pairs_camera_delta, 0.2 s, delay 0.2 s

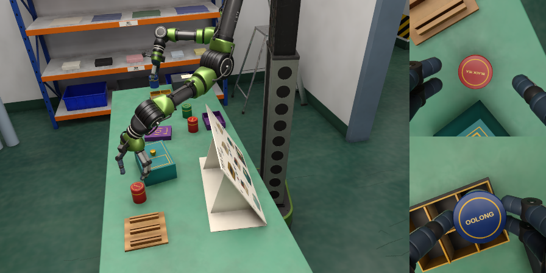R -291 -340 1863, -24 78 57, 5 -58 81, 44, tips 0 -30 145, 12 31 146, -12 31 147. L -256 130 1177, -3 96 28, -93 -14 35, 72, tips 0 45 145, 12 -44 147, -12 -44 147. Base. Camera 867, -5 -84 -54

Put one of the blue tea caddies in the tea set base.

R: position x=+0 y=+23 z=+15 rotation rx=+0.0 ry=+0.4 rz=-0.6 grip=-15 thumb thumb_x=+0 thumb_y=+15 thumb_z=-4 index index_x=+0 index_y=-13 index_z=-3 middle middle_x=+0 middle_y=-15 middle_z=-3 | L: position x=+0 y=+0 z=+0 grip=+1 thumb thumb_x=+0 thumb_y=+1 thumb_z=+0 index index_x=+0 index_y=+0 index_z=+0 middle middle_x=+0 middle_y=+0 middle_z=+0 | base forward=+0 left=+0 turn_left=+0.0
